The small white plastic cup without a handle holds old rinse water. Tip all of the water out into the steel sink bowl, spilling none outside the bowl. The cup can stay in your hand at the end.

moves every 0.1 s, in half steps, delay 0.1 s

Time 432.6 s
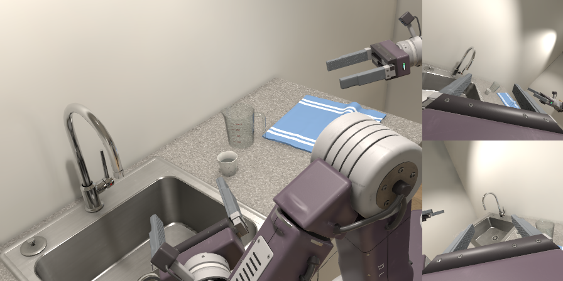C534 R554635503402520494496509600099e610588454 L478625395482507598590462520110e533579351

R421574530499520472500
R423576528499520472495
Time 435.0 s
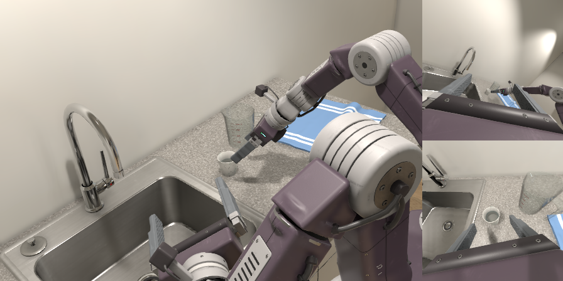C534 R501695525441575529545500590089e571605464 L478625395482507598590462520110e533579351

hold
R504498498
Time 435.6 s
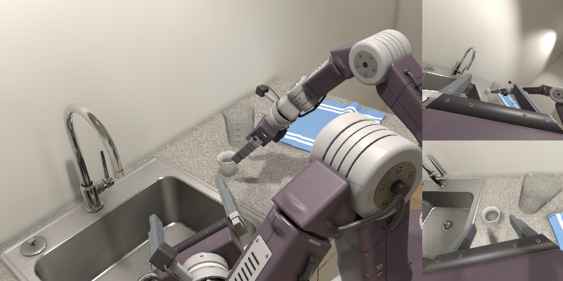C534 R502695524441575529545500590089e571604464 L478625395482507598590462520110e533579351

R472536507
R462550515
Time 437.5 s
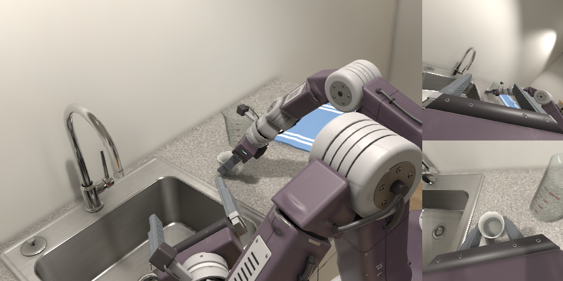C534 R489711530442576529544500590054e562622470 L478625395482507598590462520110e533579351

hold
hold
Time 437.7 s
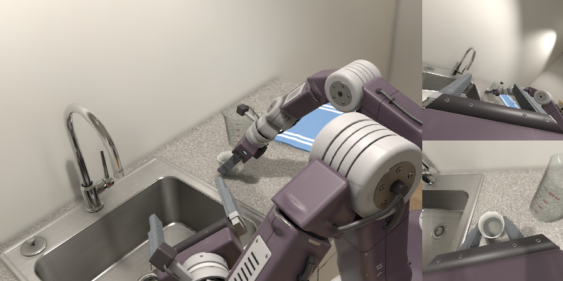C534 R489711530442576529544500590054e562622470 L478625395482507598590462520110e533579351

hold
R500484498
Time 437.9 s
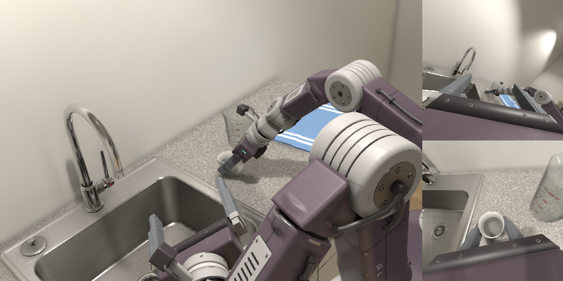C534 R489711530442576529544500590054e562622471 L478625395482507598590462520110e533579351

R500470496
R496454488500498500500
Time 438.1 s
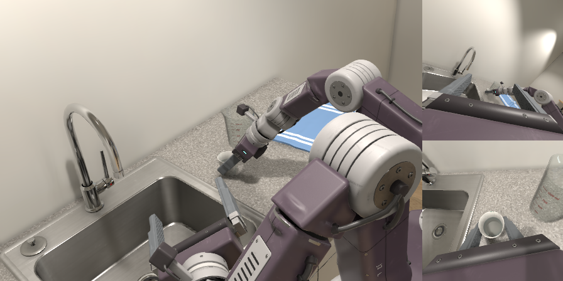C534 R489709530442576529544500590054e562621470 L478625395482507598590462520110e533579351

R493446478500494500500
R481446457500490500500
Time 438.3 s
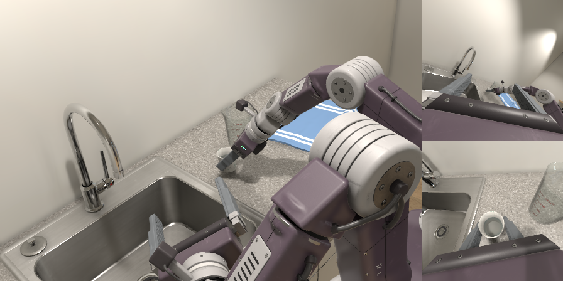C534 R488704529441576528543500590054e563617468 L478625395482507598590462520110e533579351

R470454439500486500500
R460470423500482500500
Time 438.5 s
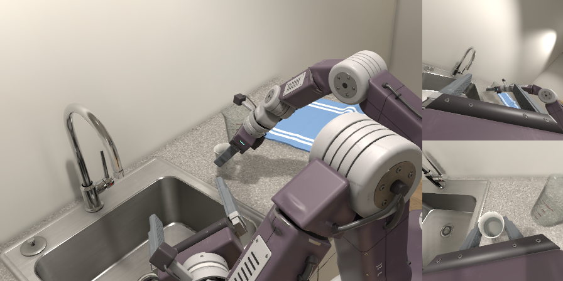C534 R486699524440576526540500592054e562613465 L478625395482507598590462520110e533579351

R455484415500480502500
R453494411500480502500
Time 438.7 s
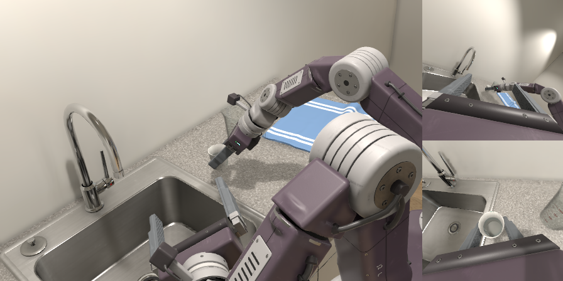C534 R482697517439576523535500594054e562612463 L478625395482507598590462520110e533579351

R455498409500478500500
R457502409498478500500
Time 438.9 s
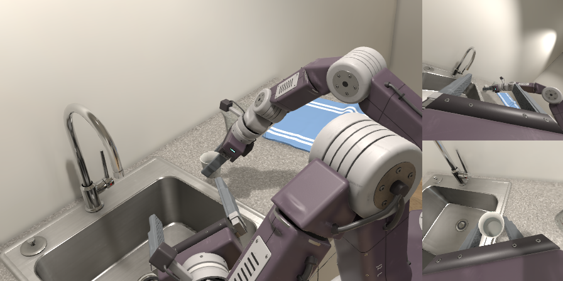C534 R477696508437575519528499596054e559610459 L478625395482507598590462520110e533579351

R457502413498480502500
R458504419500482502500
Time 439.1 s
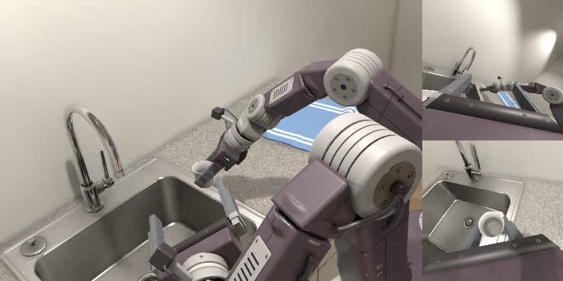C534 R471697496436576513519500598054e556610455 L478625395482507598590462520110e533579351

R464504427500482500500
R470504439500484500500
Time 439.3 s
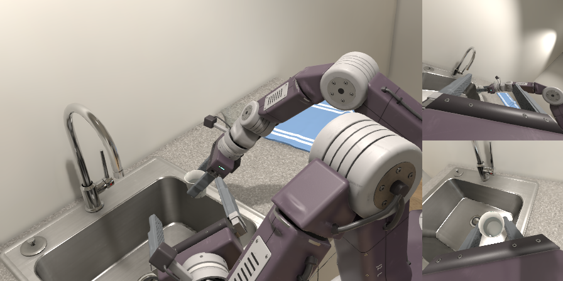C534 R466698488435575509513499599054e554611452 L478625395482507598590462520110e533579351

R477502451500488502500
R485500466500492502500
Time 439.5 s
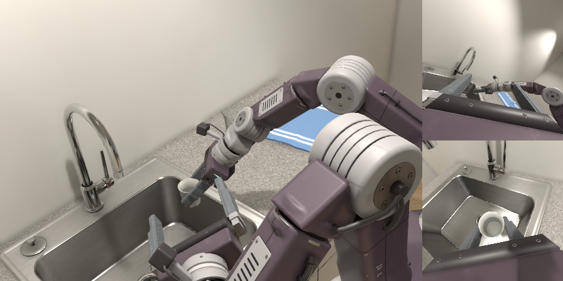C534 R463698482435576505507499600054e552611450 L478625395482507598590462520110e533579351

R491498478
R496498490498498500500
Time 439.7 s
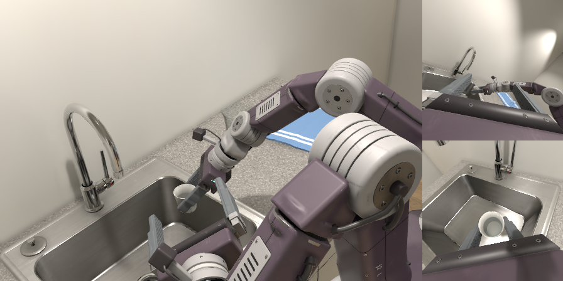C534 R461699479434575504505499600054e552611450 L478625395482507598590462520110e533579351

hold
hold
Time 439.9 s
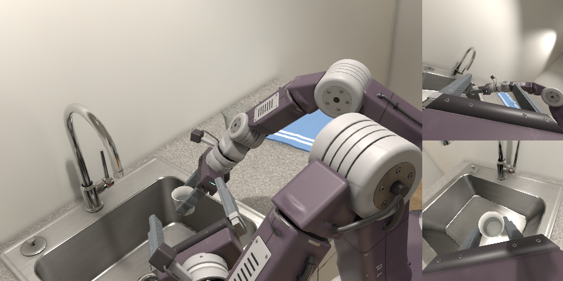C534 R461699477434575503504500600054e551612449 L478625395482507598590462520110e533579351

hold
hold
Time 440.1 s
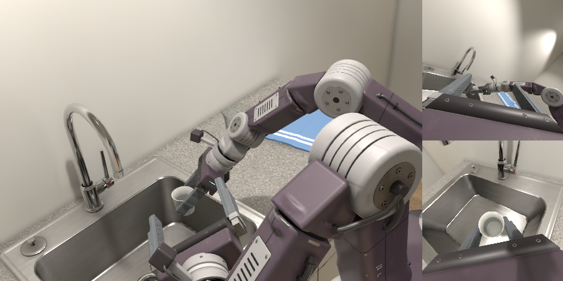C534 R461699478434575503504500600054e551612450 L478625395482507598590462520110e533579351

hold
hold
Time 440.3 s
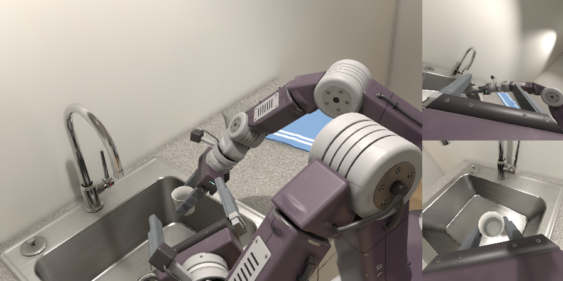C534 R461699478434575503504500600054e551612450 L478625395482507598590462520110e533579351

hold
R504498500506492494500
